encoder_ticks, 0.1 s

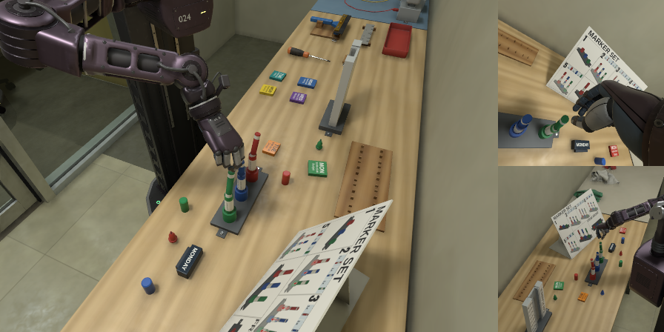R joints 96 59 -112 116 48 -58 74, 511 -209 213, 0 0 -100, 100 -2 0, 6, tips 12 30 104, 20 49 105, 5 49 105, -8 34 56, -18 33 50. Torso joints 727. Base. Camera 872 -503 695, -49 48 -73, 68 73 2
3144,2716,774,3365,2599,1389,2890,6,12,30,104,20,49,105,5,49,105,-8,34,56,-18,33,50,727,0,0,2048

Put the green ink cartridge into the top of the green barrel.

3134,2712,773,3365,2587,1391,2899,7,12,30,104,20,49,105,5,49,106,-8,34,56,-18,33,49,727,0,0,2048
